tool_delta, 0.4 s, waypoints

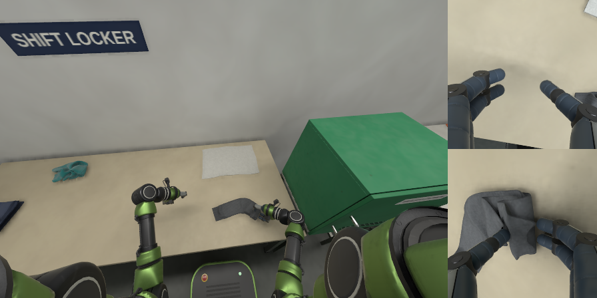R 200 903 307, -36 89 26, 73 45 -52, 34, tips 0 -24 145, 12 26 146, -12 26 146. L -256 780 341, -3 97 26, 96 -5 29, 45, tips 0 32 146, 12 -30 147, -12 -31 147. Base. Head -5 48. Camera 1732, 0 74 67, 100 0 0

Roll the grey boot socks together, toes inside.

R500497504498500500493t500502501i500495501m500495501 L500500500500500500501t500500500i500500500m500500500 B500500500 E501500
